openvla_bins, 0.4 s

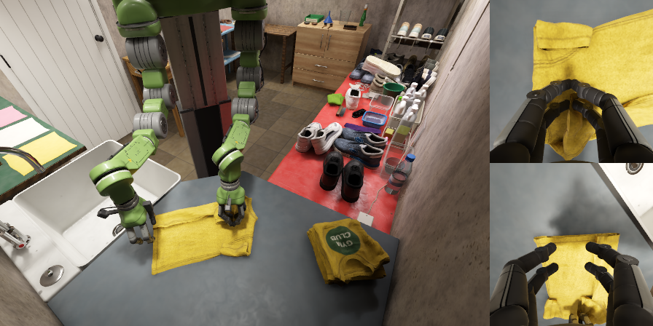R -312 216 745, 4 72 70, -22 -67 71, 44, tips 19 -30 147, 18 30 147, -18 30 147, -18 -30 147. L -42 199 831, 3 85 53, -100 -2 8, 0, tips 18 4 147, 18 -5 148, -18 -7 146, -18 8 146. Base. Camera 1621, -5 -72 -69

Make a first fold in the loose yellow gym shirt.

128 128 128 128 128 128 89 128 128 128 128 128 128 128 128 128 128 128 128 129 129 125 129 131 130 0 128 128 128 128 128 128 128 128 128 128 128 128 128 128 128
